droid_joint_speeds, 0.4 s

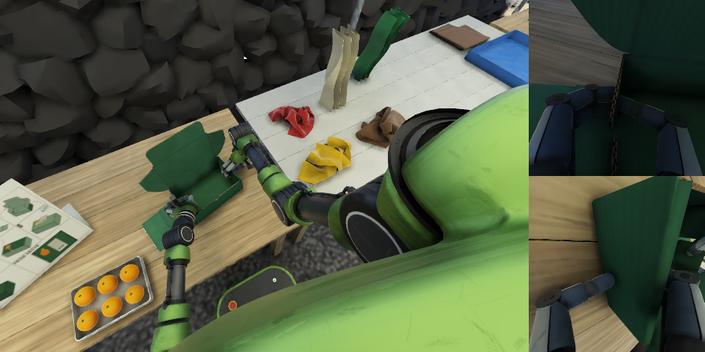R joints -1 23 65 -1 -85 -103, 592 -128 823, -11 61 -78, -22 75 62, 8, tips 0 -12 124, 12 15 129, -12 13 130. L joints -18 -10 92 28 -20 80, 573 113 842, 81 24 -54, 27 -96 -3, 0, tips 0 5 127, 12 -8 131, -12 -9 130. Torso joints 680. Base. Head -29 60. Camera 90 -32 1669, 43 -24 -87, -48 -88 0

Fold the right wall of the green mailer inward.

[0.00, 0.02, -0.07, 0.00, 0.05, 0.00, 1.00, 0.000, 0.001, -0.003, 0.000, 0.000, 0.000, 0.000, -0.004, -0.002, 0.00, 0.00, 0.00, 0.00, 0.00, 0.00, 1.00, 0.000, 0.000, 0.000, 0.000, 0.000, 0.000, 0.000, 0.000, 0.000, 0.000, 0.000, 0.000, 0.000, 0.00, 0.00]
